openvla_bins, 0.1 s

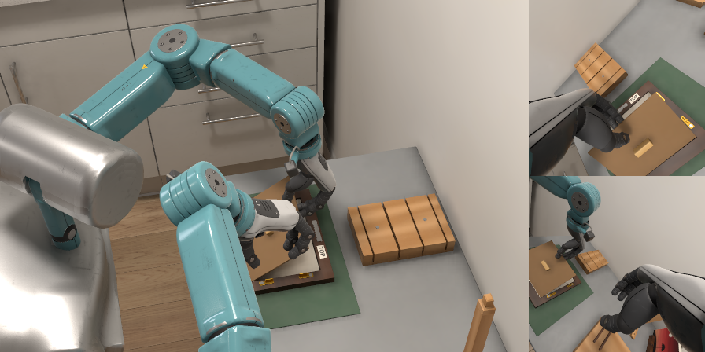R 12 113 1139, 4 68 73, 91 -33 26, 41, tips 15 19 124, 21 75 125, 4 75 125. L 56 58 1428, -47 66 58, -87 -22 -45, 19, tips 15 -30 124, 21 -64 126, 4 -64 125. Base. Camera 1176, -4 -68 -73

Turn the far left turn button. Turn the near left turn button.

128 128 128 128 128 128 110 128 128 128 128 128 128 128 128 128 131 133 134 129 132 124 55 128 128 128 128 128 128 128 128 128 128 128 128
